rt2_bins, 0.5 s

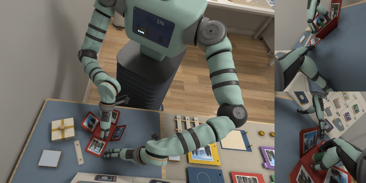R 481 35 815, 3 1 -100, 93 38 3, 44, tips 13 11 104, 18 68 105, 3 68 105. L 532 171 799, -2 5 -100, -38 93 5, 81, tips 13 31 89, 22 -120 82, 4 -129 86. Base. Camera 719 220 1528, -56 -20 -80, -49 86 13

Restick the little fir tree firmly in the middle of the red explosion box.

0 128 128 125 126 133 128 115 128 128 128 128 128 128 128 128 128 128 128 128 128 128 128 0 128 128 128 128 128 128 128 128 128 128 128 128
